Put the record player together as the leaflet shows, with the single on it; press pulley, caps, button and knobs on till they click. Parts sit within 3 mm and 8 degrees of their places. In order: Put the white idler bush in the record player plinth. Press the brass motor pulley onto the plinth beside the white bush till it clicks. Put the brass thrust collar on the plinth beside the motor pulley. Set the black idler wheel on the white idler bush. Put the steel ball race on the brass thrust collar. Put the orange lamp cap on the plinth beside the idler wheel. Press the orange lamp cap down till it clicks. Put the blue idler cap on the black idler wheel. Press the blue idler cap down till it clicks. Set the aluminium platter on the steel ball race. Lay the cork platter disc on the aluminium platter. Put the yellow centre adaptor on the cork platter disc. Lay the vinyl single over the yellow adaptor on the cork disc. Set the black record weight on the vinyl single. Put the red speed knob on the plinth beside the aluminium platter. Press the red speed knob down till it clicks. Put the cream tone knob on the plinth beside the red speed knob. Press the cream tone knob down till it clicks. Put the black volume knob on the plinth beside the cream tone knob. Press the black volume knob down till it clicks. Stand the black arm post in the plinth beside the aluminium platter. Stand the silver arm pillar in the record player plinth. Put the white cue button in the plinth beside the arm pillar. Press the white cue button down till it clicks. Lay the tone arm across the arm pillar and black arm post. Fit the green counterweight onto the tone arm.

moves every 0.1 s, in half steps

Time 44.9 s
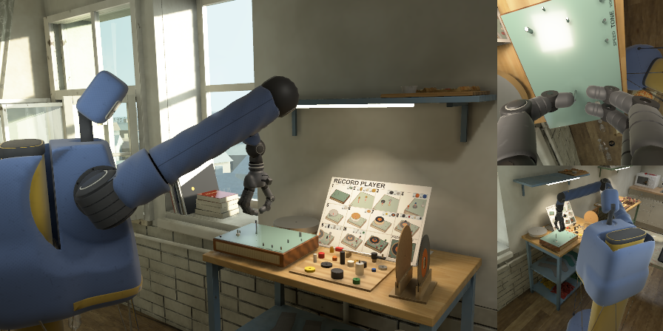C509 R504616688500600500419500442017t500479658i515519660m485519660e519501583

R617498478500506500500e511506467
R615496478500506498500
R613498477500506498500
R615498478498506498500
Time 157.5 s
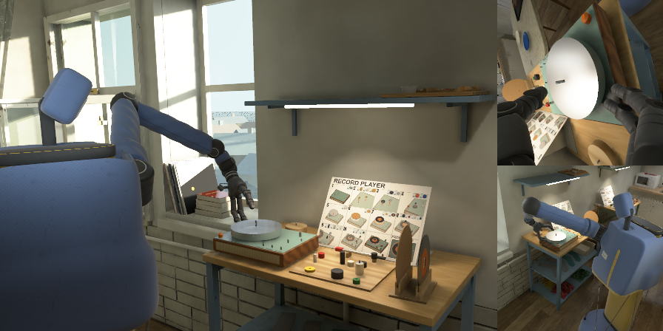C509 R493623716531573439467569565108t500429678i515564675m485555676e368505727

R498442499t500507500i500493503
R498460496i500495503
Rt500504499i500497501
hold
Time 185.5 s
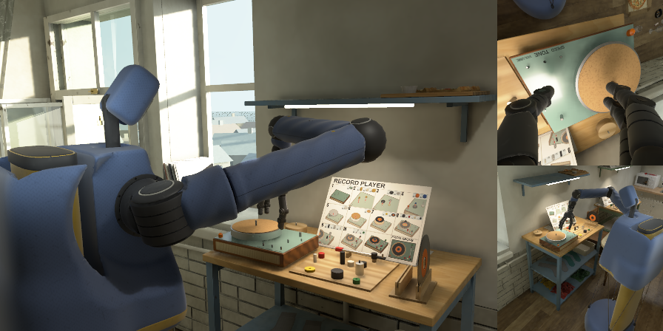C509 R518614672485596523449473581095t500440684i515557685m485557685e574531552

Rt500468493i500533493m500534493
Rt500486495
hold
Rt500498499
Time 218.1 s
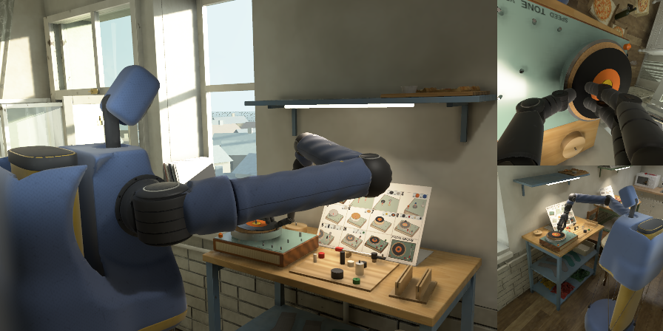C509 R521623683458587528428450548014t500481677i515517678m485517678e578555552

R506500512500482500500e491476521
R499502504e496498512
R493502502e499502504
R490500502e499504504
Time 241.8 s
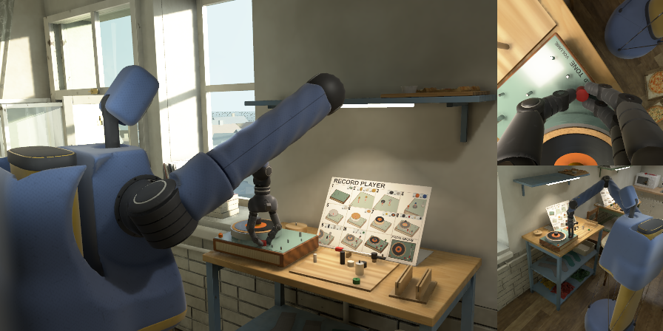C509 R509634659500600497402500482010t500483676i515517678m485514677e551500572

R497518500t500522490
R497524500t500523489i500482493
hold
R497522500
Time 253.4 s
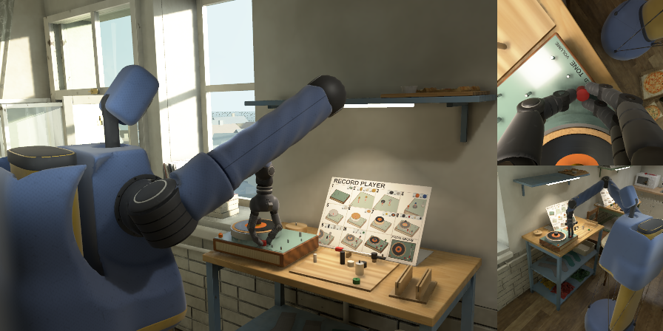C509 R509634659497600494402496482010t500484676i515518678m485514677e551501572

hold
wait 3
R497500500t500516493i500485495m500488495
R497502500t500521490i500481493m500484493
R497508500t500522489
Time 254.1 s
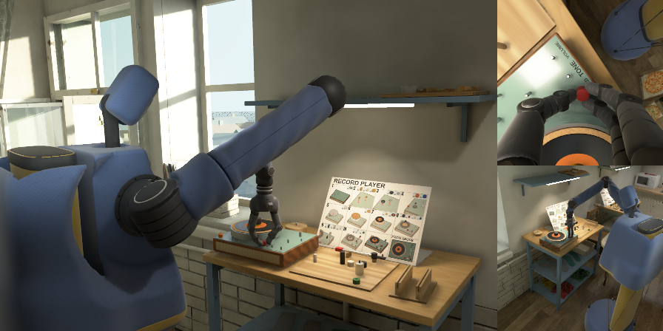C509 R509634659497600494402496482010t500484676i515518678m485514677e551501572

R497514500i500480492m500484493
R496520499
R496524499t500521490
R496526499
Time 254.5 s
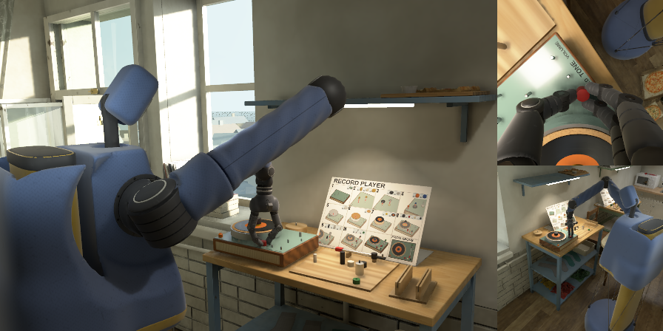C509 R509635659497600495402496482009t500484675i515518678m485513677e552502572

R496524499
R496512499
R496502499
R497500500
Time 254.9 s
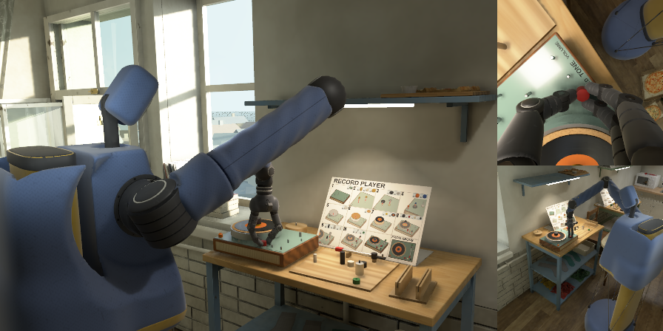C509 R509635659497600494402496482009t500484675i515518678m485513677e552502572

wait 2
Rt500527486i500476489m500480491
R496504499t500529485i500475489m500479490
R496512499
R497522500
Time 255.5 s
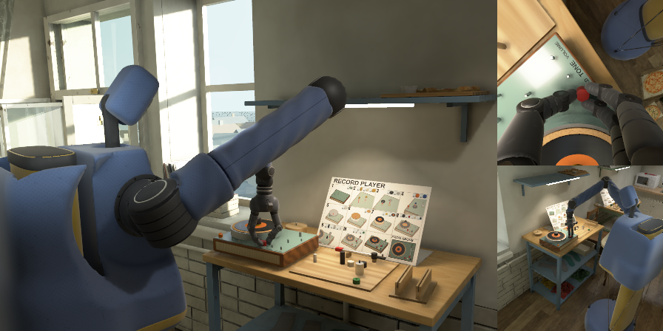C509 R509635659497600494402496482009t500484675i515518678m485513676e552502572

R497532500
R496540499
R496540499
R496536499
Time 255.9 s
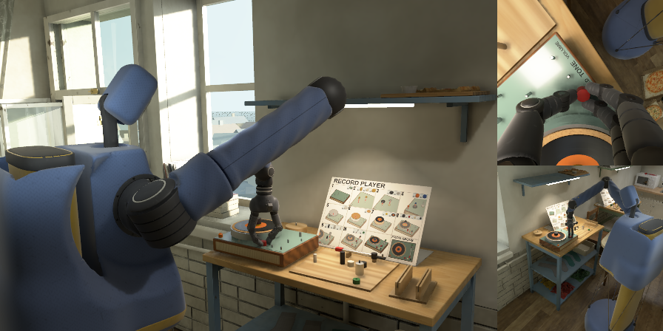C509 R509635659498600495402497483008t500485674i515518677m485513676e552503572

R496520499e502510504
R494504501
R494500501
hold
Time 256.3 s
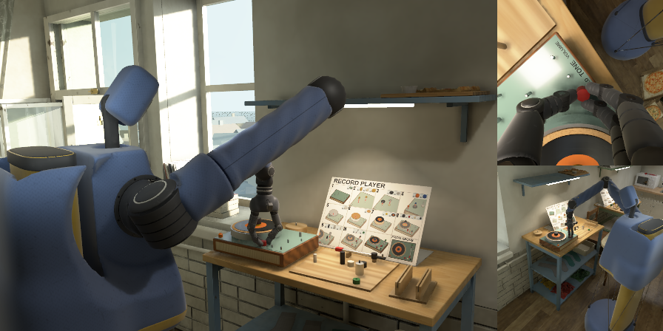C509 R509635659497600494402496482008t500485674i515519678m485512676e551502572

hold
R496490499t500524489i500477491m500483493
R496478499t500521491i500480493m500486495
R496472499t500518492i500482493m500488495
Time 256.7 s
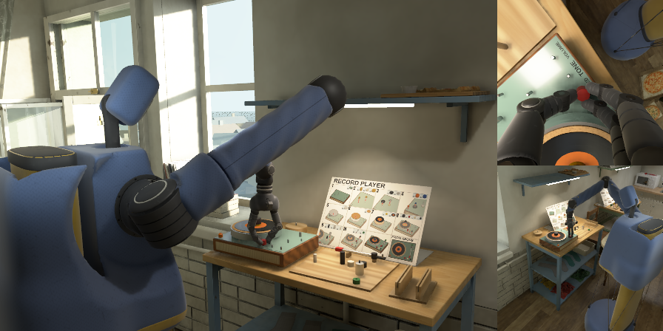C509 R509633659497600494402496482009t500485675i515519678m485513676e551501572

R494476501t500517493i500483494m500488496
R487486513t500516493i500484494m500489496
R481496523t500515494m500490497
R484500520t500514494i500485495
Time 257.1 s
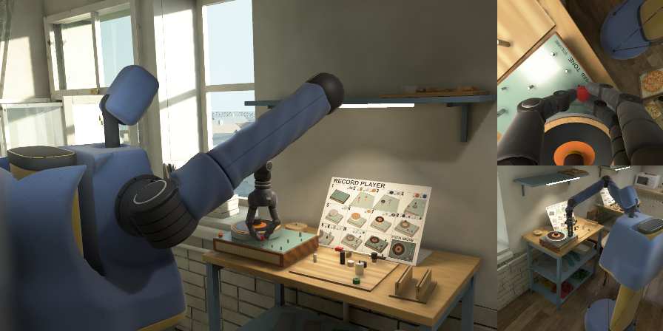C509 R507630661497600494402496482009t500484675i515519678m485513677e550500573

Ri500486495m500491496
Rm500491496
hold
Rt500509497i500490497m500495498
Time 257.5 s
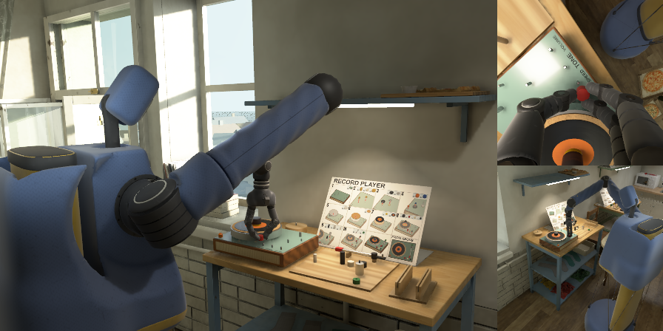C509 R507630662497600494402496482009t500484675i515519678m485513677e549500574

hold
R498500499
R502500494e504500495
R505500491e505498491
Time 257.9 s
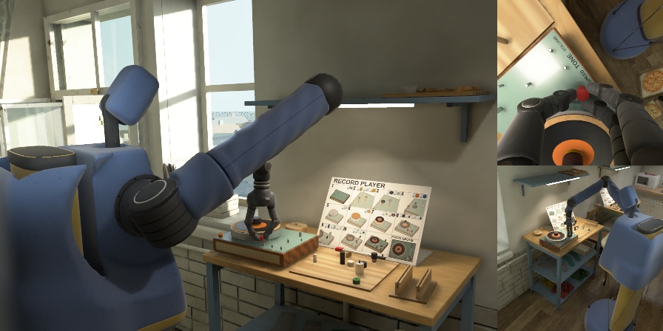C509 R507630662497600494402496482010t500483676i515519679m485513677e549500573

R505498491
R505500491
R506500492
R505502494
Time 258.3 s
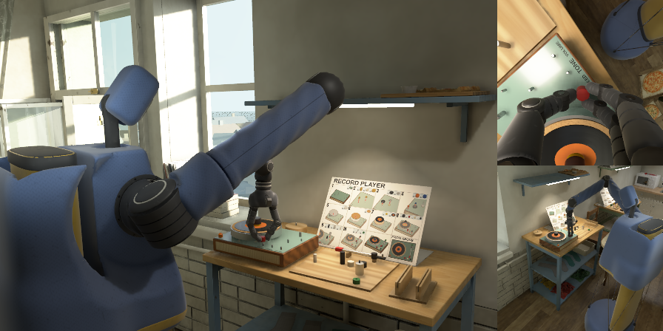C509 R509630660497600494402496482010t500483676i515519679m485513677e550499571

R501502496
R498504499
R497504500
R497506500
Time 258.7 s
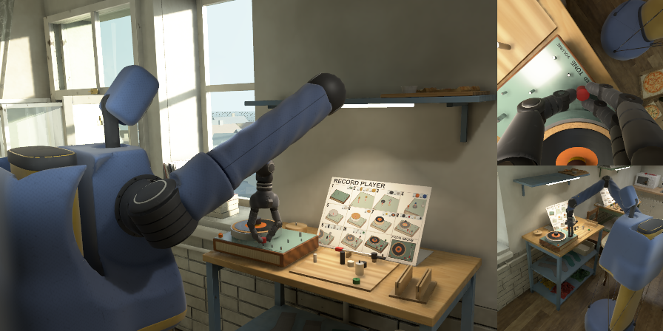C509 R509631659497600494402496482010t500483676i515519679m485513677e551500571

R497508500
R497510500
R497510500
R496508499
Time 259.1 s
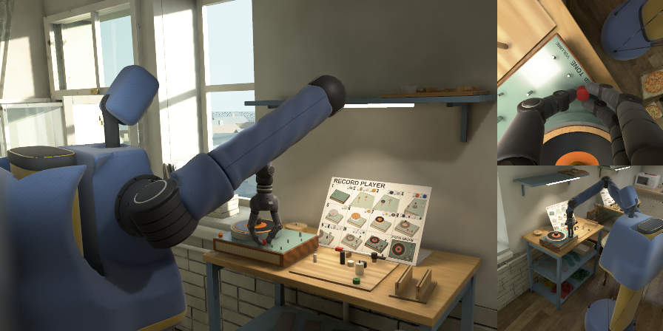C509 R509634659497600494402496482010t500483676i515519679m485513677e551501572

R496506499
Rt500511495
Rt500512495i500489496m500494498
Rt500514494i500488496m500493497
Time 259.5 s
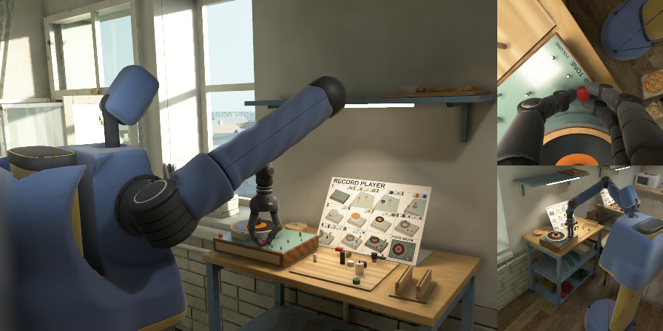C509 R509634659497600494402496482010t500484676i515519679m485513677e552502572

Rt500515493i500486495m500491497
Rt500522489i500481492m500486494
Rt500523489i500480492m500485494
R497506500
R497512500
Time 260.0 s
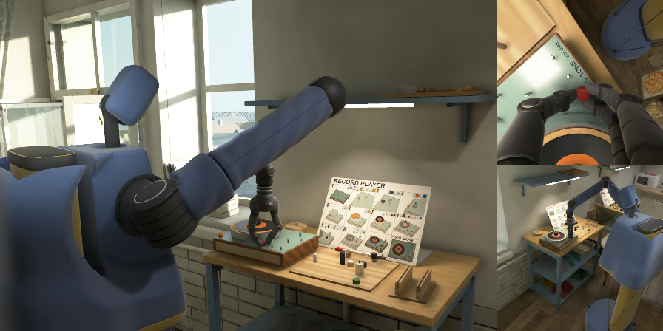C509 R509634659497600494402496482009t500485675i515519678m485512677e552502572

R497518500
R497524500t500521490i500479492m500485494
R496526499
hold
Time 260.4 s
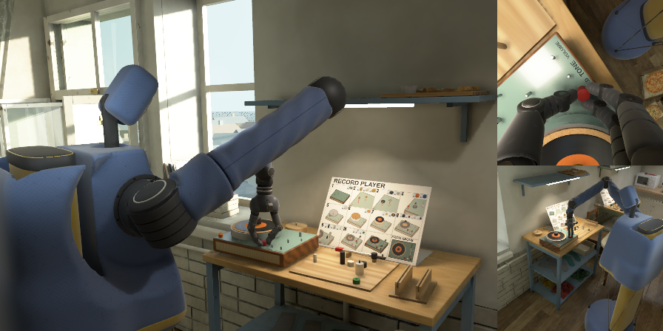C509 R509635659497600495402496482008t500485675i515519678m485512677e552503572

R496516499
R496504499
R496500499e501498498
hold
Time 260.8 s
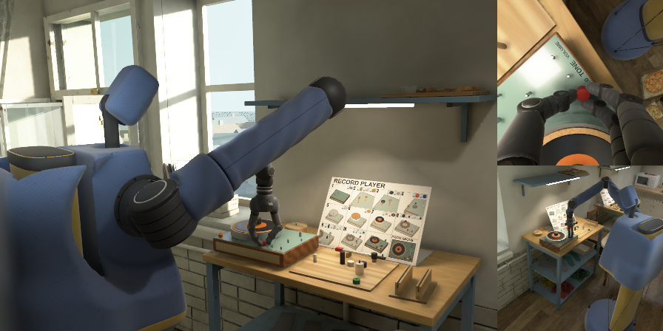C509 R509634659497600494402496482008t500485675i515519678m485512676e552502572

hold
hold
hold
Rt500527486i500475489m500482491
R497512500t500528485i500474489m500481491
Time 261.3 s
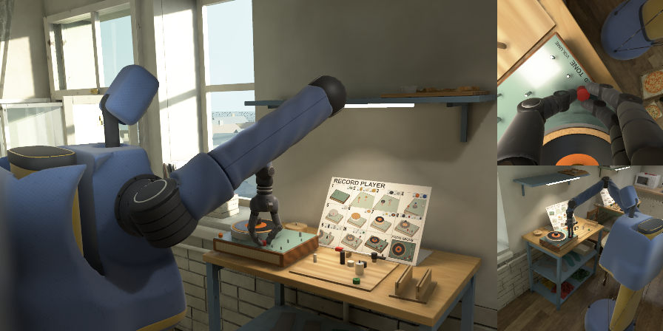C509 R509634659497600494402496482008t500485675i515519678m485511676e552502572

R497522500t500529485
R496532499t500528485i500473488m500480491
R496538499
R496540499
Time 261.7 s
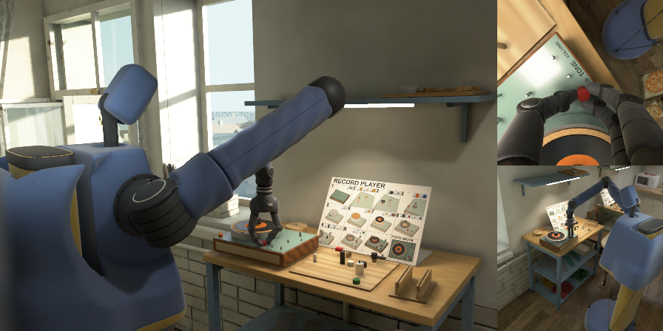C509 R509635659497600495402497483007t500486674i515519678m485511676e552502573

R496536499
R496520499
R496504499
R496500499
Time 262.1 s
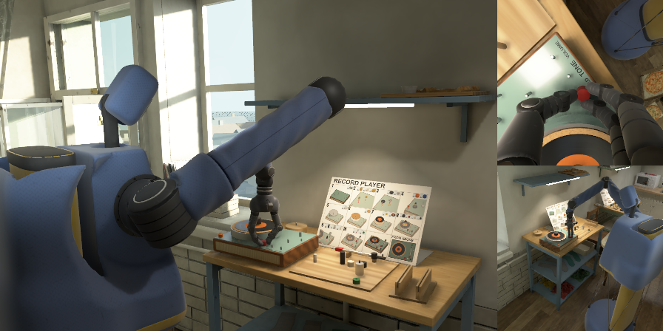C509 R509635659497600494402496482007t500485674i515519678m485511676e552503573

hold
hold
R496488499t500524489i500477491m500484493
R496478499t500520491i500480493m500487495e495486493
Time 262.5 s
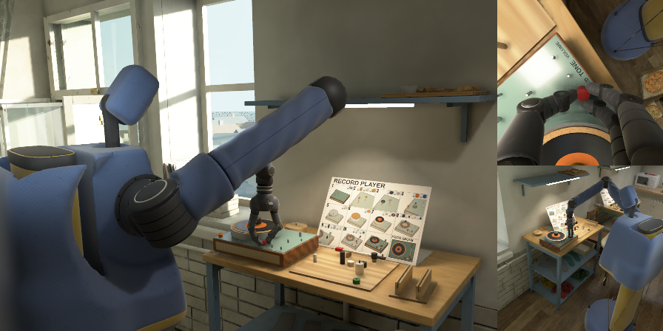C509 R509634659497600494402496482008t500485675i515519678m485511676e552502572

R496474499t500517493i500482494m500489496e493482492
R494478501t500512496i500486496m500493498
R487486513t500510496i500488496m500494498
R481494523t500510496m500495498
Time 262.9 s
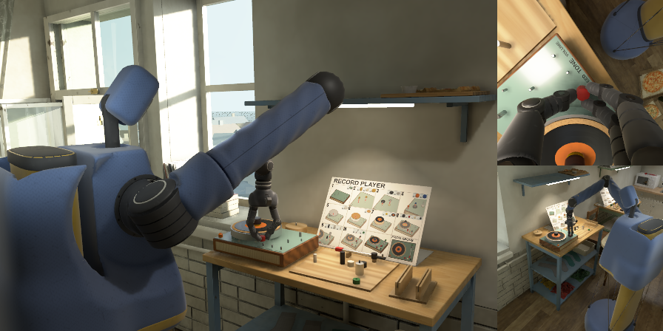C509 R508630661497600494402496482009t500484676i515519679m485512677e550499572

R484500520i500489496
Rt500510496
Rm500495498
Rt500509496
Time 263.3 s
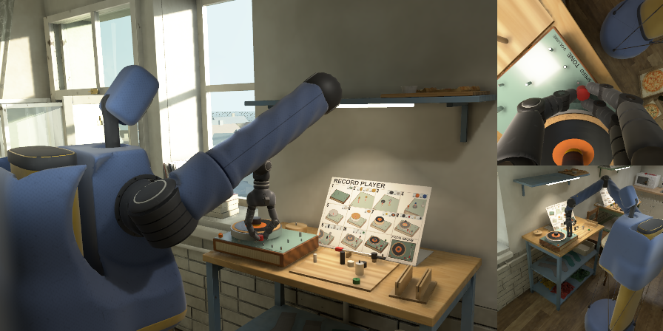C509 R507630662497600494402496482009t500484676i515519679m485512677e549499574

hold
hold
R498498499
R502498494
R505500491
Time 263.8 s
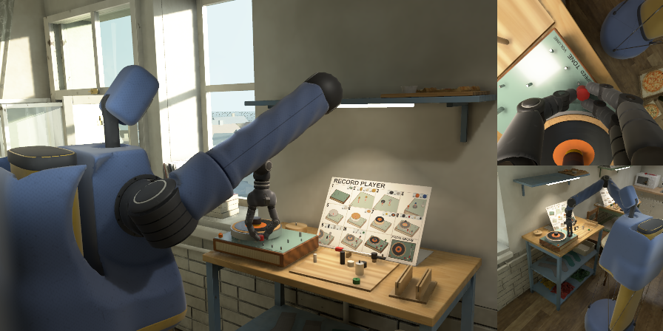C509 R507630661497600494402496482010t500484676i515519679m485512677e549499573

R505500491
R505500491
R506500492i500490496m500496498
R505500494
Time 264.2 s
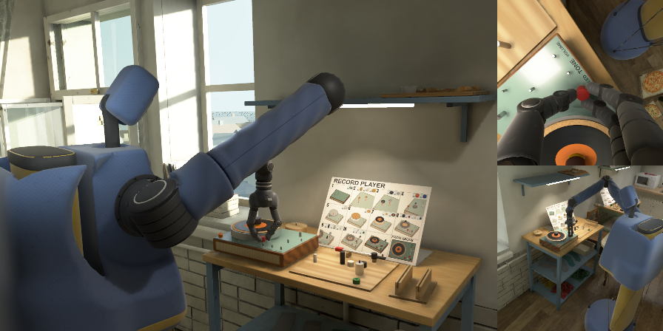C509 R509630660497600494402496482010t500484676i515519679m485512677e551500572

R501502496
R498504499
R497506500
R497506500
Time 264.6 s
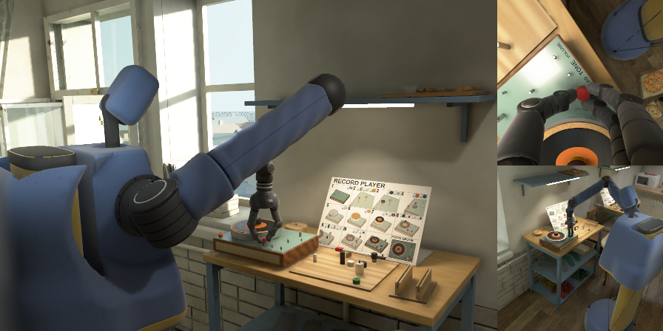C509 R509632659497600494402496482010t500484676i515520678m485512677e551500571

R497508500
R497510500
R497510500
R496508499
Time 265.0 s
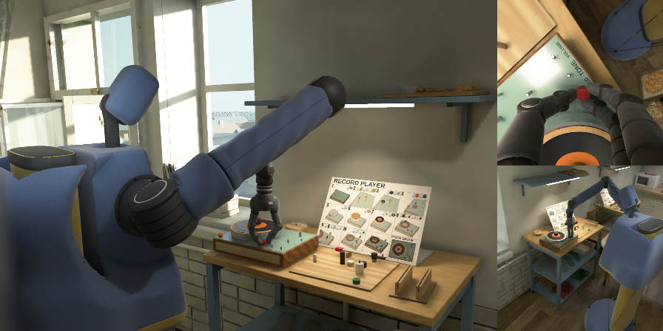C509 R509634659497600494402496482010t500484676i515520678m485512677e552502572

R496504499
R497502500
Rt500511496i500489497m500495499
Rt500510496i500490497m500496499
Rt500509497i500491498
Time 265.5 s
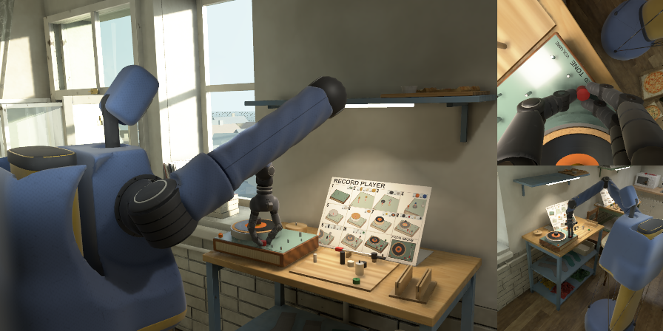C509 R509634659497600494402496482010t500484675i515520679m485512677e552502572

R497500500t500503499i500497499m500498499
R497498500t500499500i500501500m500501500
Rt500498500i500502500m500502500
Rt500497500i500502500m500504500
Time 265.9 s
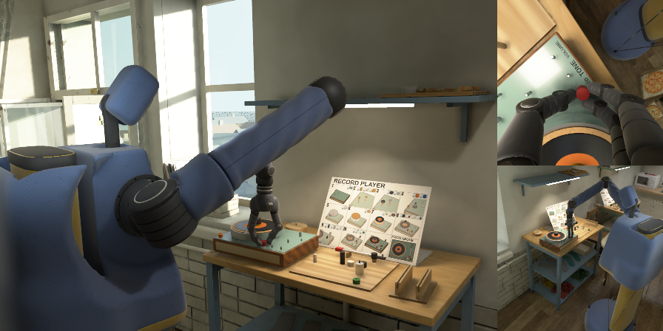C509 R509634659497600494402496482013t500482676i515522679m485514677e552502572

Rt500496500i500503499m500504500
Rm500504500
Rt500497500
Ri500499500m500501500
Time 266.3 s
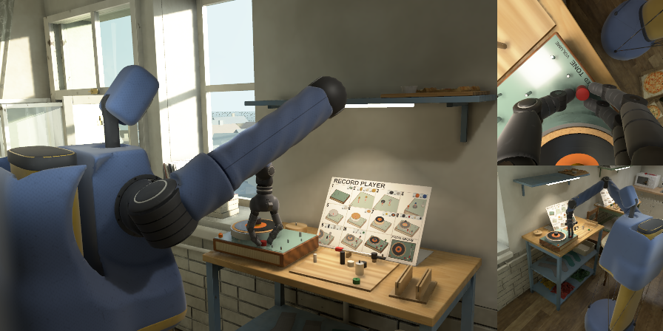C509 R509634659497600494402496482020t500479676i515524678m485518677e552502572

R497492500t500498500i500499500
R497484500
R497474500i500499500m500503500e495484493
R497470497t500499501m500504501e495482491
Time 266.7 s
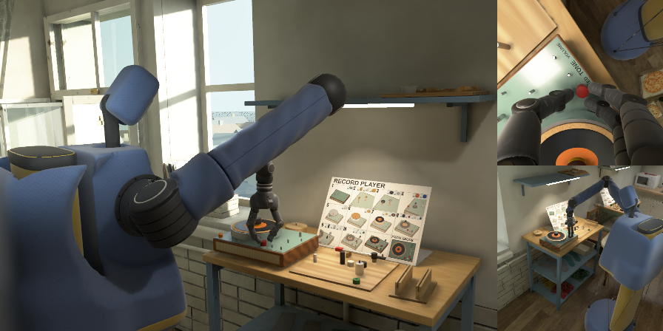C509 R509631659497600494402496482021t500477676i515523678m485519677e551500571

R497478497e498490493
R498490499e503500497
Re502504501
Rm500501500
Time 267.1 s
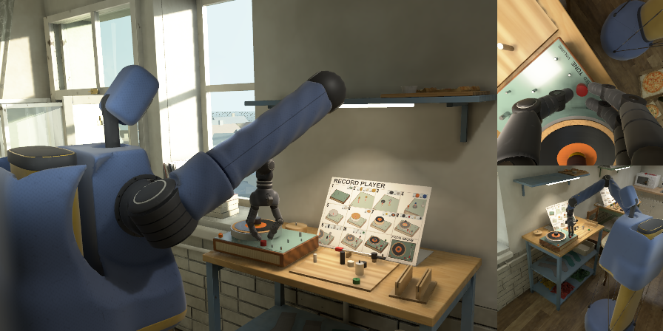C509 R510629659497600494402496482023t500477677i515523678m485521678e551498570

Rt500503500i500496500m500497500
Rt500505500i500495500m500496500
Rt500505500i500495500
Rt500505500i500495500m500496500
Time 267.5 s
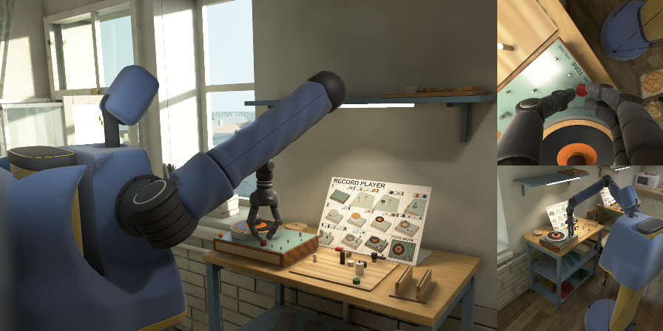C509 R509629659497600494402496482014t500481677i515518678m485518678e551498570

Rt500505500i500495500m500496500
Rt500505500i500495500m500496500
Rt500505500i500495500m500496500
Rt500505500i500495500m500496500
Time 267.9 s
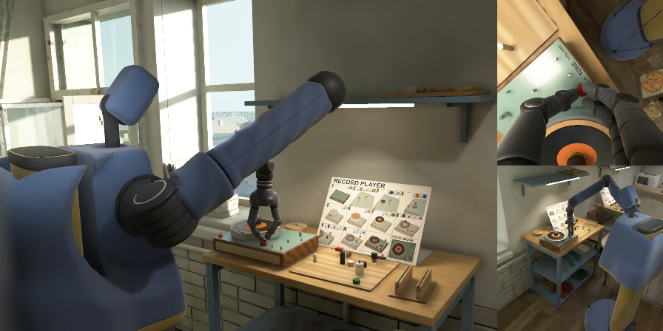C509 R509629659497600494402496482003t500487677i515513678m485513678e551498570

Rt500505500i500495500m500496500
Rt500504500i500495500m500496500
Rm500496500
Rt500503499i500497499
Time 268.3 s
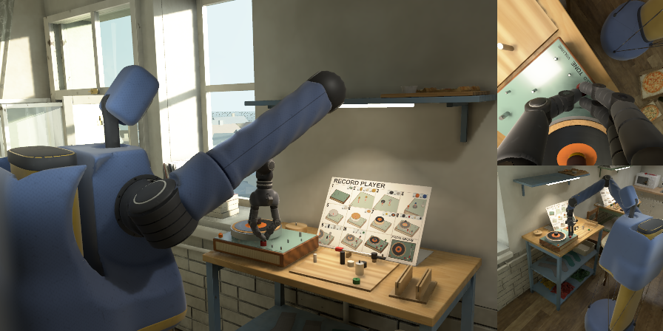C509 R509629659497600494402496482000t500492677i515508678m485509678e551498570

Rt500516492i500487494m500488495
Rt500529483i500477488m500478489
Rt500533478i500473484m500474485
R497502500t500523486i500480490m500482491
